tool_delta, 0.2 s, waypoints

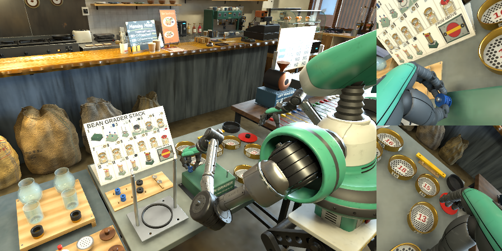R 417 572 1103, 0 100 0, -56 0 83, 96, tips 15 -12 123, 21 106 124, 4 106 125, -13 107 122, -28 104 102. L 22 690 932, -4 100 -4, 86 1 -51, 16, tips 14 -30 123, 23 -60 125, 6 -63 125, -10 -43 56, -22 -42 51. Base. Camera 790, 1 45 89, 100 -1 0

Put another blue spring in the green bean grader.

R500500500 L500500508500500500485t500490497i499504499m500506497r500500500l501501502 B500500500
